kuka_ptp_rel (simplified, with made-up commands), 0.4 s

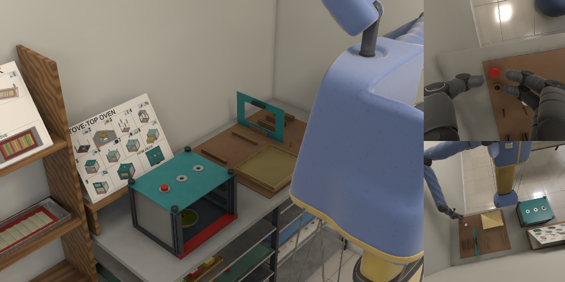R joints 92 81 -130 90 -52 0 22, 521 -783 64, -1 0 -100, 23 97 0, 38, tips 0 -31 159, 15 29 160, -15 30 160. Torso joints 910. Base. Camera -581 1253 1440, 59 -60 -54, -72 -69 -2

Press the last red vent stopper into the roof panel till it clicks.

PTP_REL {A1 -1.18, A2 0.40, A3 1.69, A4 -0.23, A5 -0.13, A6 0.29, A7 -0.59}
SET_torso({t1 -10.0})
